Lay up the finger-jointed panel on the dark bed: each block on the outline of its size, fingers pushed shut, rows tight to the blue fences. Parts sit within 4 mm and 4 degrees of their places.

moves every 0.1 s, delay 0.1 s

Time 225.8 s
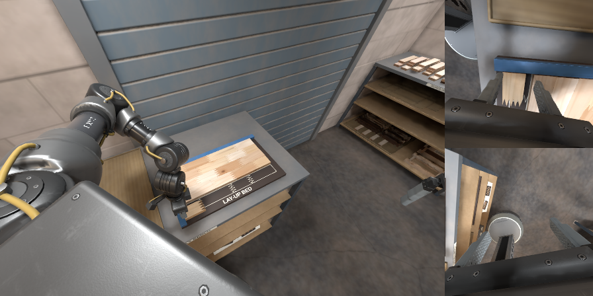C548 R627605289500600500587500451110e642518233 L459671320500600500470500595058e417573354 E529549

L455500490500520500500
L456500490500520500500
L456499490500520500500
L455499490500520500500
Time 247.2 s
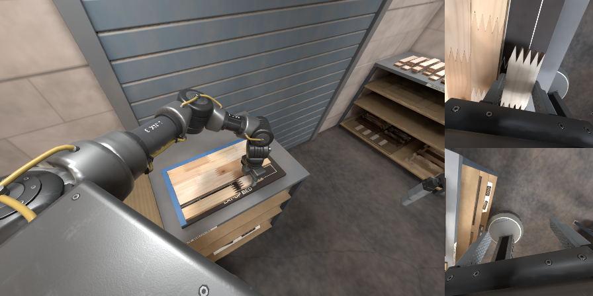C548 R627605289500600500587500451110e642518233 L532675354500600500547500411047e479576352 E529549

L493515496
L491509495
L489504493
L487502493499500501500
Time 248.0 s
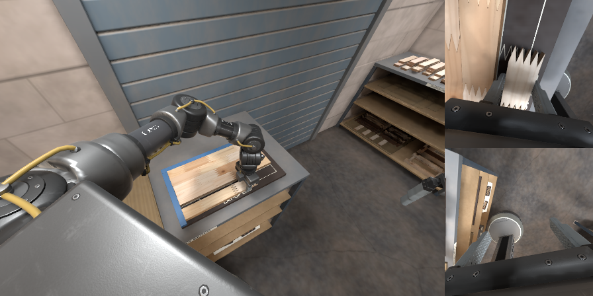C548 R627605289500600500587500451110e642518233 L526681351500600500547500412047e473580352 E529549

hold
R497498499 L491502496
hold
hold
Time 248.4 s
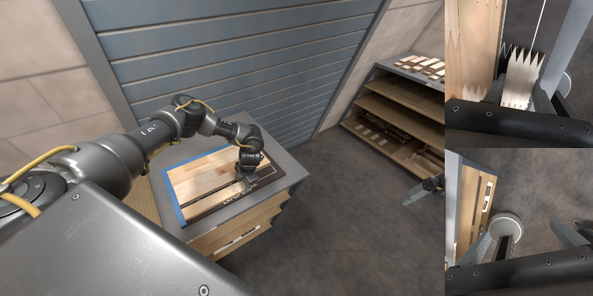C548 R627605289500600500587500451110e642518233 L525681351500600500547500411047e473580352 E529549

L497502499500500501500
L499502500500500500510
R498499499 L499502500500500500507
hold
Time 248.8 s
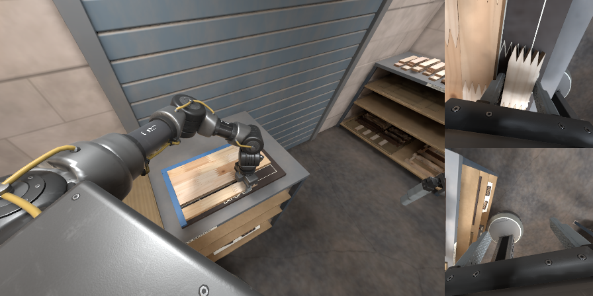C548 R627605290500600500587500451110e642518233 L525681351500600500546500411057e473580353 E529549

hold
L501498500
L501490500
L499481499500499500500
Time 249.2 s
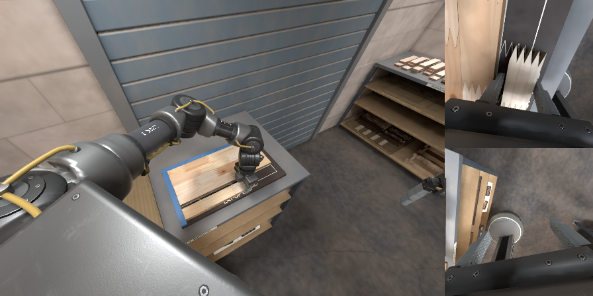C548 R627605289500600500587500451110e642518233 L525681351500600500546500411054e473581352 E529549

L490475496501496499500
L477477491501491499504
L465485486501486498500
L457494482501482498500e457499508
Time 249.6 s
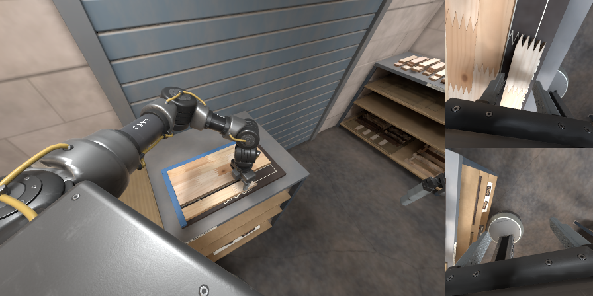C548 R627605289500600500587500451110e642518233 L519672349501600501554501416057e467576355 E529549

L452499479501480498500
L452499479501480498500
L452500479502480498500
L453499480502480499500
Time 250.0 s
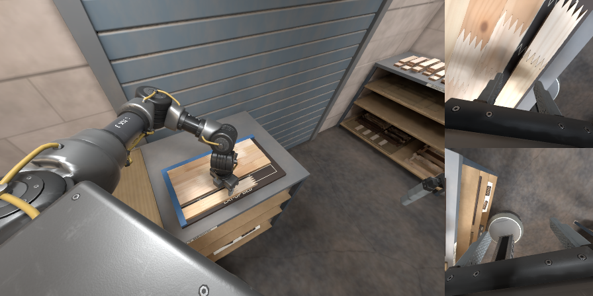C548 R627605289500600500587500451110e642518233 L503671341503600504572500431058e449576358 E529549

L452500479502480499500
L453499480502480499500
L452500479502480499500
L452499480503480499500e465502492
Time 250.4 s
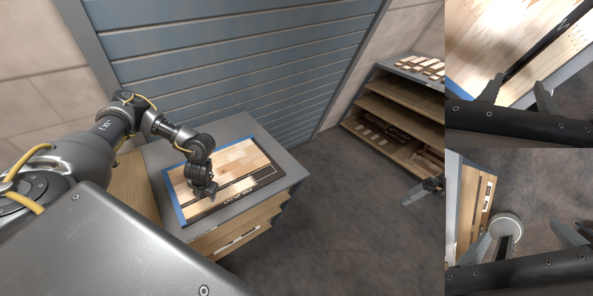C548 R627605289500600500587500451110e642518233 L484670333504600508589500454058e432579356 E529549

L452500479503481499500e467501491
L453499480503480500500
L452499479503480500500
L452499479503480500500
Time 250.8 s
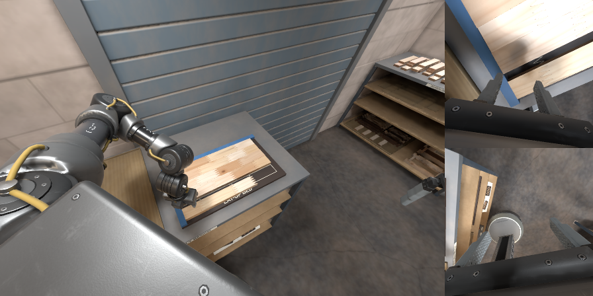C548 R627605289500600500587500451110e642518233 L462670324502599514599500484058e418579353 E529549

L452499480503480500500
L452500480502480500500
L452500480502480501500
L451499480503480501500
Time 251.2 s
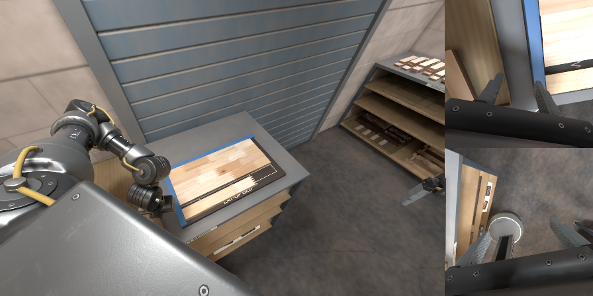C548 R627605289500600500587500451110e642518233 L442670316498598517599500513058e403580346 E529549

L452499479503481501500
L454500479503481501500
L458500481502483501500
L464499484502485501500
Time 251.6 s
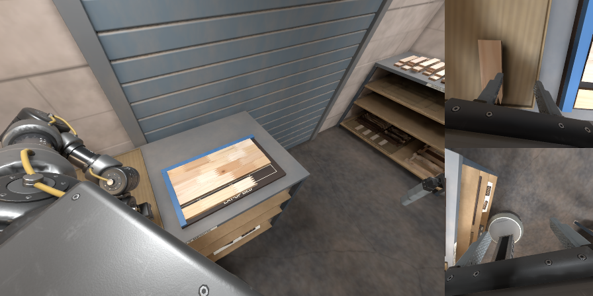C548 R627605289500600500587500451110e642518233 L423670308491598520592500539058e382577332 E529549

L472498489502488500500
L479498492502491500500
L487498497501495500500
hold
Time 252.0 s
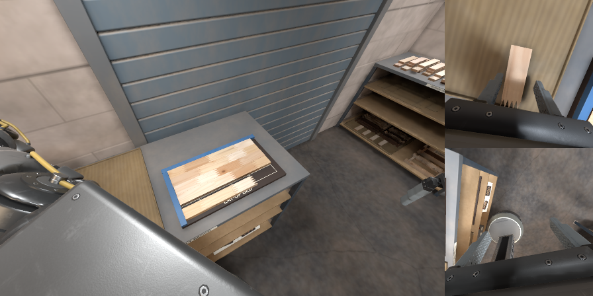C548 R627605289500600500587500451110e643518233 L411669303486597520584501553058e367566317 E529549

L501500501500499499500
hold
hold
L502510498
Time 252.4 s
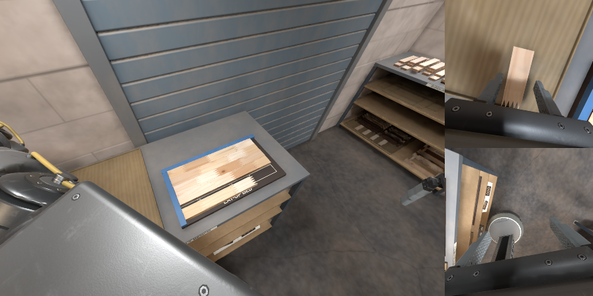C548 R627605289500600500587500451110e642518233 L411669303486597520584500555058e365564315 E529549

L503521496
L502528496
L502528497
L501524499
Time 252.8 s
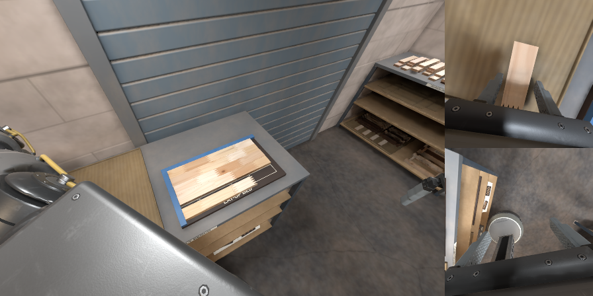C548 R627605289500600500587500451110e642518233 L411677302486597520584501555058e367571316 E529549

L501518500
L500510500
hold
hold
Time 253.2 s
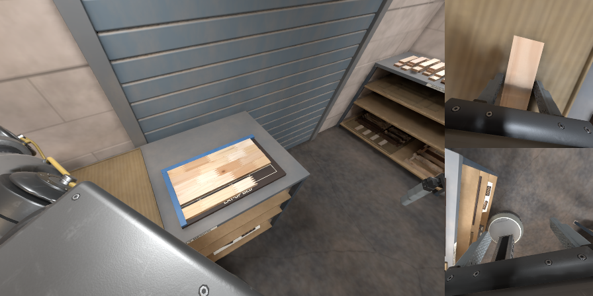C548 R627605289500600500587500451110e642518233 L412684301486597520584500555058e369577316 E529549

L500499500500500500475
hold
hold
hold
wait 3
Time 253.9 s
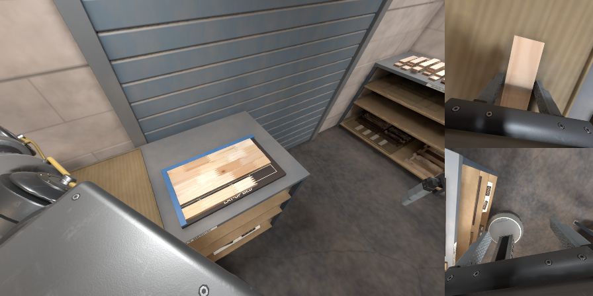C548 R627605289500600500587500451110e642518233 L412684301486597520584500555055e369577316 E529549

hold
L500498500
L500489500
L500479500
